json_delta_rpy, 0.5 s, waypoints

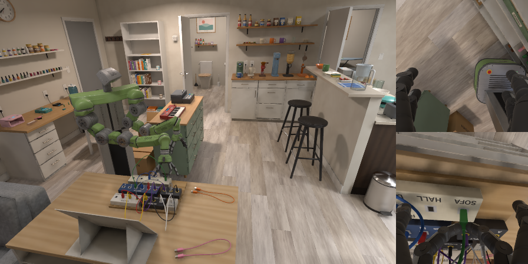R 618 122 857, 33 -25 -91, 61 79 1, 126, tips 18 -83 143, 18 82 143, -18 13 145, -18 -8 143. L 363 386 861, 0 0 -100, 0 -100 0, 126, tips 18 74 147, 18 -74 147, -18 -74 147, -18 74 147. Base. Camera 1777 -420 1775, -73 53 -43, 60 80 -4

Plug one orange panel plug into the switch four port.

{"right": {"position": {"x": -0.5, "y": 0.1, "z": -2.1}, "rotation": {"roll": 0.0, "pitch": 0.3, "yaw": 0.0}, "thumb": {"thumb_x": 0.0, "thumb_y": -0.9, "thumb_z": -1.4}, "index": {"index_x": 0.0, "index_y": 0.2, "index_z": -0.1}, "middle": {"middle_x": 0.0, "middle_y": 6.1, "middle_z": 2.1}, "ring": {"ring_x": 0.0, "ring_y": -10.6, "ring_z": 3.7}}, "left": {"position": {"x": 0.2, "y": 0.0, "z": -0.2}, "rotation": {"roll": 0.1, "pitch": 0.0, "yaw": 0.0}}}
